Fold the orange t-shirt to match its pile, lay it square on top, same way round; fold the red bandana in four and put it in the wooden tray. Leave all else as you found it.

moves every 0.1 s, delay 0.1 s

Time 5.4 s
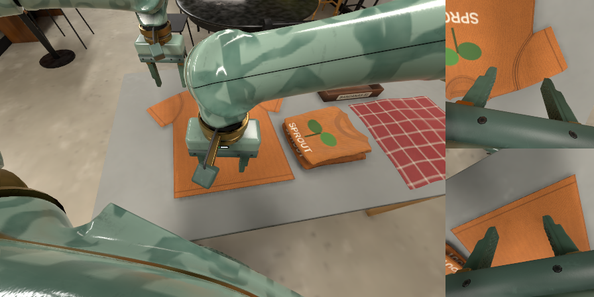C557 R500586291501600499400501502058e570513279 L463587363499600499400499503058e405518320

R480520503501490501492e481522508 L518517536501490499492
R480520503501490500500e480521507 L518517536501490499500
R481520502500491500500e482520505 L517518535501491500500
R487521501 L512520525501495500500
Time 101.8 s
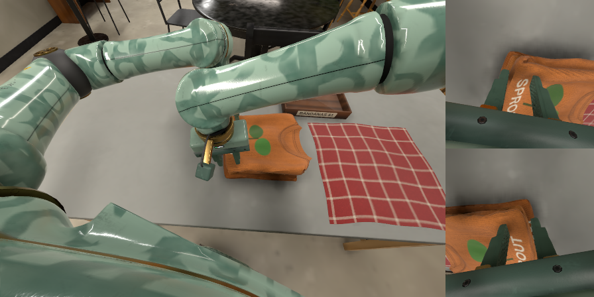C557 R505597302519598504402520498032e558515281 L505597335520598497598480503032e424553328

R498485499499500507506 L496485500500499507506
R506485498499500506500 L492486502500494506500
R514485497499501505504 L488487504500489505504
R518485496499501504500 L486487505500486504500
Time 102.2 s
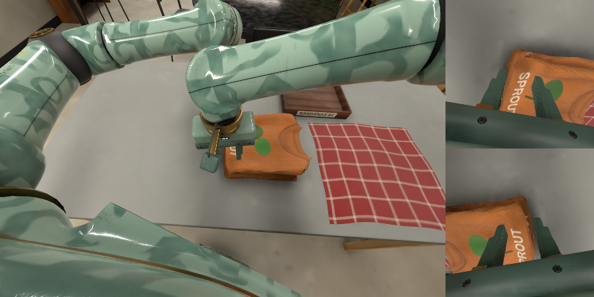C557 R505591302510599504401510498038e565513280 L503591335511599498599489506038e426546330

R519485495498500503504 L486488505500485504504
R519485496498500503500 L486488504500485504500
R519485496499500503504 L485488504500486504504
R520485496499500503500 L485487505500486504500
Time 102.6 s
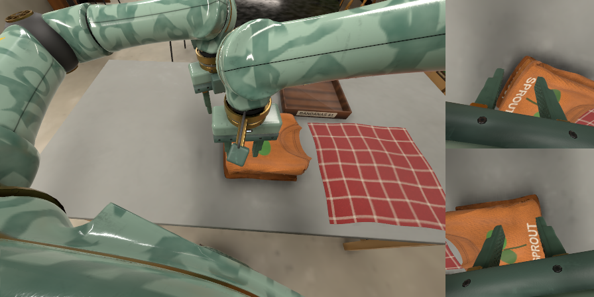C557 R513585300504600502400504499046e576510276 L497586337505600500596495527046e424539330

R521485496499500503500 L486488504500485504500
R530488496 L487490499500483503500
R539491495e536502482 L487491494500482501500
R545493495e538504479 L487492491500481500500
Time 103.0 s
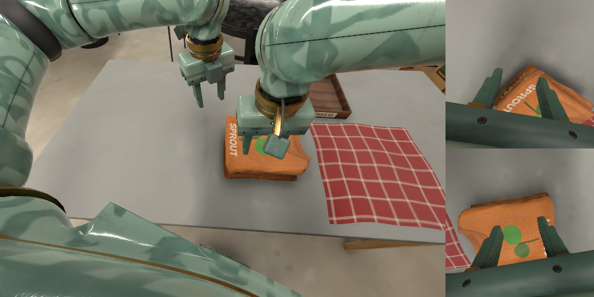C557 R523579298500600501400500499050e588508270 L491581339501600501588499548050e420533329

R546493496 L487492491500481500500
R545493496 L487492491499481501500
R545493496 L488492490499481500500
R545493495 L488493491500481500500
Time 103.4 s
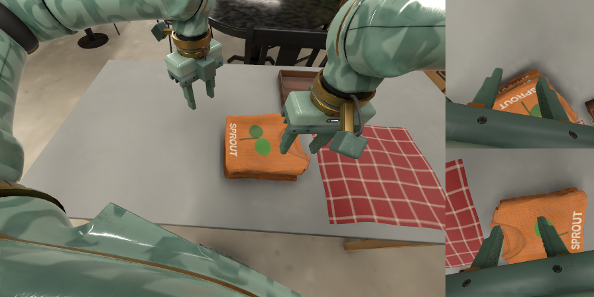C557 R541576296500600501400500499050e603509260 L486578335500600501571499570050e415529327

R546492495 L487493491500482500500
R546492496 L487492491499482501500
R542493496 L488493491499482501500
R527496497 L493495494500488500500
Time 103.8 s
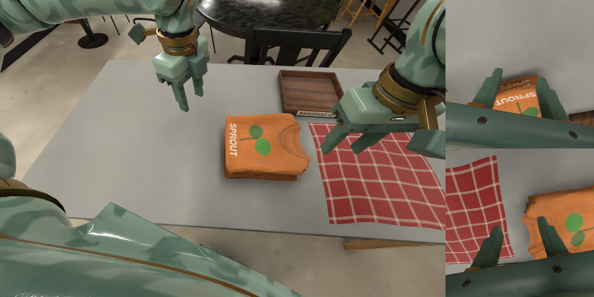C557 R560573294499600500400499498050e615511247 L480575332500600501550499587050e409526324

L497498498500496500500
R500499500
hold
hold
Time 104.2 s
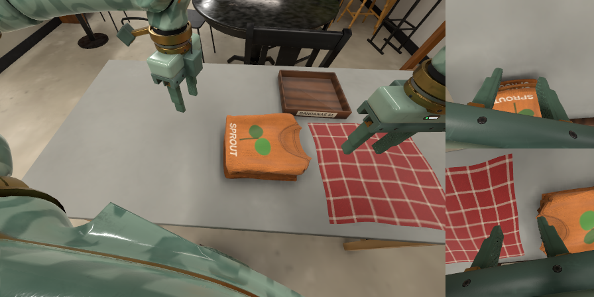C557 R567572293500600500400500498050e619512242 L479574330500600501540500591050e408524323

B502496502
B505488505
B509479510
B512470514
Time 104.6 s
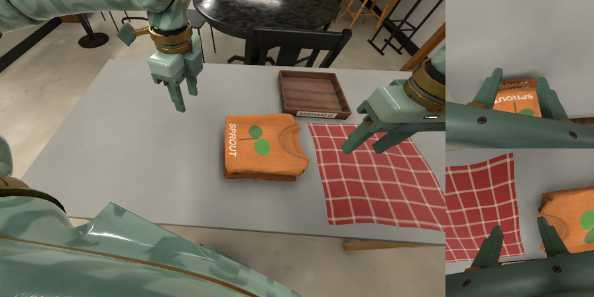C557 R567572293500600500400500499050e619511243 L479574330500600500541500591050e409524323

B516463517
B519456520
B521451523
B523446525
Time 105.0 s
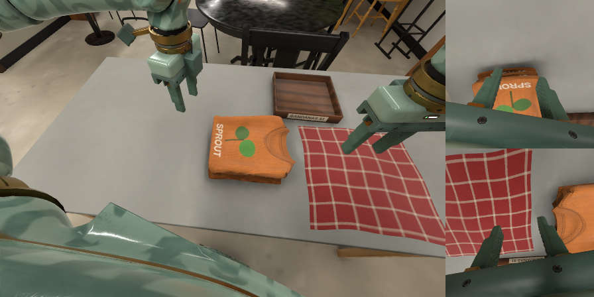C557 R567572293500600500400500499050e621511244 L479574330500600500541500591050e410524322

B525443526
B526441527
B526441527
B526442527
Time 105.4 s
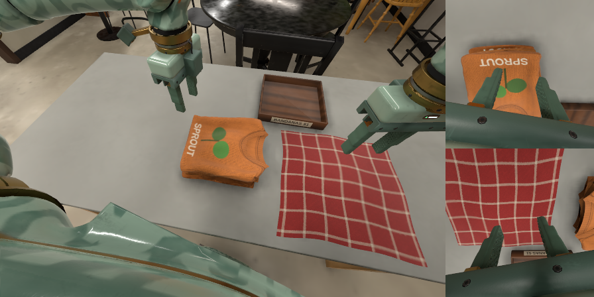C557 R567572293500600500400500499050e618511243 L479574330500600500541500591050e408524323

B524444526
B523447524
B521452522
B518458519
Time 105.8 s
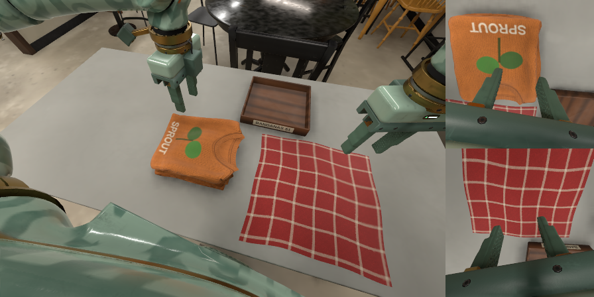C557 R567572293500600500400500499050e618511243 L479574330500600500541500591050e408524323

B514465516
B511473512
B508482509
B504491505
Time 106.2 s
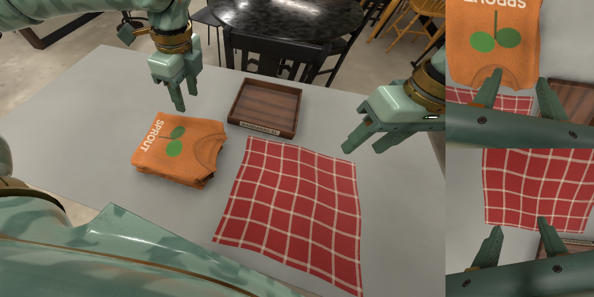C557 R567572293500600500400500499050e618511243 L478574330500600500541500591050e407524323

hold
hold
hold
hold
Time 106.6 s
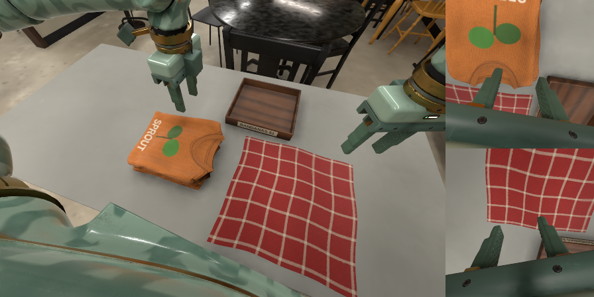C557 R567572293500600500400500499050e619512243 L479574330500600500541500591050e408524323

hold
hold
R500500499500499500500 L501500498
R502503495500493500500 L507502492
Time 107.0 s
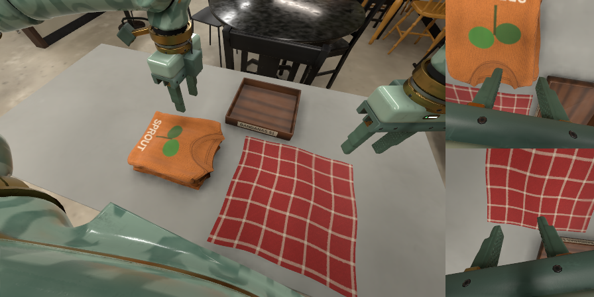C557 R567572293500600500400500499050e618511243 L479574330500600500541500591050e408524323

R504505491500486500500 L513504486500499500500
R506506489500482500500 L517505482
R506507490500481500500 L517506481500499500500
R505507490500481500500 L517506482
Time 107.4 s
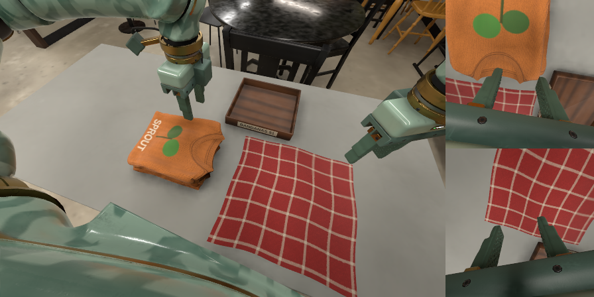C557 R569574290500600500402500478050e621514241 L484576325500600501540500592050e412524325

R504507489500481500497 L517506482500499500500
R505507489500482499500 L517506482500498500500
R505507489500482499500 L517505481
R505506489500482500500 L517505482499499499500
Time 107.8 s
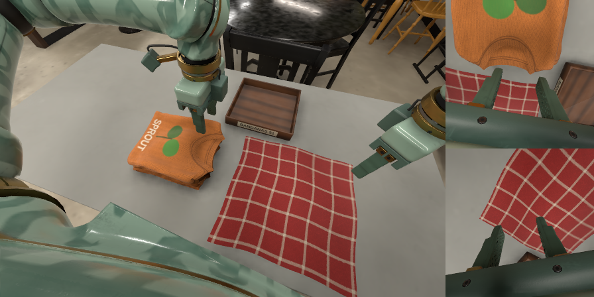C557 R571577286500600500412500453047e623519237 L491579317499600501538500593050e420523328

R505506489500482500500 L516505482499499499497
R505507489500482500500 L516506482500499500500
R505507490500482500500 L517506482500499500500
R505507490500482500500 L517505482500499500500
